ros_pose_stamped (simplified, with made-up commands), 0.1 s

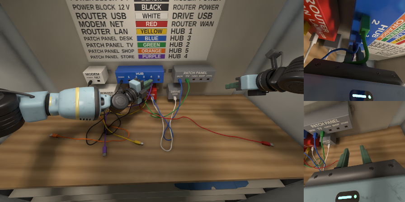R 585 -351 223, 77 8 -64, 9 -100 -1, 34. L 684 8 181, 79 -62 0, 0 -1 100, 12. Base. Head 0 40. Camera 187 0 476, 76 0 -64, 0 -100 0
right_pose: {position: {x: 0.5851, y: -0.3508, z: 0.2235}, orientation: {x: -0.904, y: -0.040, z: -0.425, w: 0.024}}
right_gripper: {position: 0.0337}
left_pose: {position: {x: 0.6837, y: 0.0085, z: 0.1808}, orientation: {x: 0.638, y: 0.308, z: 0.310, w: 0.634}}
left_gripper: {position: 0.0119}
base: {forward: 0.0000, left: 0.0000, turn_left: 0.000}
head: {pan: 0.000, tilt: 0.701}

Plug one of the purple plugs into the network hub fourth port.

right_pose: {position: {x: 0.5858, y: -0.3505, z: 0.2231}, orientation: {x: -0.904, y: -0.040, z: -0.424, w: 0.024}}
left_pose: {position: {x: 0.6876, y: 0.0139, z: 0.1808}, orientation: {x: 0.637, y: 0.311, z: 0.312, w: 0.632}}
left_gripper: {position: 0.0000}
